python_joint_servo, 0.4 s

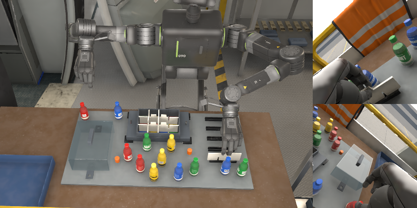R joints 124 90 -78 115 -91 88 -155, 400 -428 214, 6 0 -100, 100 0 6, 20, tips 15 23 125, 15 71 125, 6 44 75, -10 40 66, -22 39 60. L joints 114 34 -109 101 45 -61 85, 630 115 78, 31 0 -95, -95 1 -31, 0, tips 15 -40 124, 22 -55 125, 3 -55 125, -10 -40 66, -22 -39 59. Torso joints 203. Base. Camera 1336 -132 1087, -69 -2 -73, -3 100 0
right.servo_j([2.165, 1.578, -1.359, 2.011, -1.581, 1.542, -2.708])
right.gripper.move(0.020)
right.move_thumb(0.015, 0.023, 0.125)
right.move_index(0.015, 0.071, 0.125)
right.move_middle(0.006, 0.044, 0.075)
right.move_ring(-0.010, 0.040, 0.066)
right.move_little(-0.022, 0.039, 0.060)
left.servo_j([1.994, 0.593, -1.906, 1.770, 0.790, -1.072, 1.480])
left.gripper.move(0.000)
left.move_thumb(0.015, -0.040, 0.124)
left.move_index(0.022, -0.055, 0.125)
left.move_middle(0.003, -0.055, 0.125)
left.move_ring(-0.010, -0.040, 0.066)
left.move_little(-0.022, -0.039, 0.059)
torso.move(0.203)
base.move(0.000, 0.000, 0.000)

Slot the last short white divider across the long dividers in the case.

right.servo_j([2.166, 1.578, -1.358, 2.010, -1.581, 1.542, -2.709])
right.move_thumb(0.015, 0.022, 0.125)
right.move_index(0.015, 0.072, 0.125)
right.move_little(-0.021, 0.039, 0.060)
left.servo_j([2.087, 0.624, -1.899, 1.769, 1.010, -0.897, 1.173])
left.move_thumb(0.015, -0.048, 0.122)
left.move_index(0.021, -0.052, 0.124)
left.move_middle(0.004, -0.049, 0.122)
left.move_ring(-0.010, -0.041, 0.066)
left.move_little(-0.021, -0.039, 0.059)
